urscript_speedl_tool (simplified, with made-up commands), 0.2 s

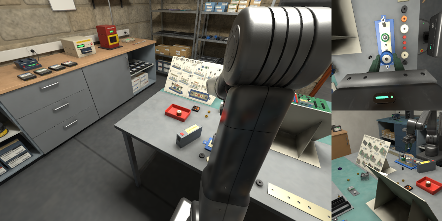R 298 467 471, 18 98 -11, -54 0 -84, 35. Base. Camera 625, 0 61 80, 100 0 0

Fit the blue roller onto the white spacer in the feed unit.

speedl(in_tool([-0.026, -0.007, 0.071, 0.00, 0.00, 0.00]), a=5)
rq_move(198)
set_base([0.000, 0.000, 0.00])
